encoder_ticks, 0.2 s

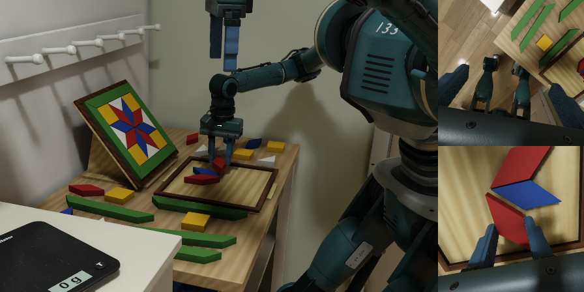R joints -11 65 -7 118 60 -86 -34, 317 -382 53, 1 1 -100, 88 -47 0, 37. L joints 121 20 -93 91 119 -97 72, 415 38 415, 0 0 -100, 0 -100 0, 110. Torso joints 389. Base. Camera 597 877 567, -20 -92 -35, -98 20 4
1924,2791,1971,3391,2732,1073,1660,37,3423,2273,992,3080,3404,943,2868,110,389,0,0,2048

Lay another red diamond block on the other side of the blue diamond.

1932,2782,1957,3381,2723,1075,1657,34,3423,2273,992,3080,3404,943,2869,110,389,0,0,2048
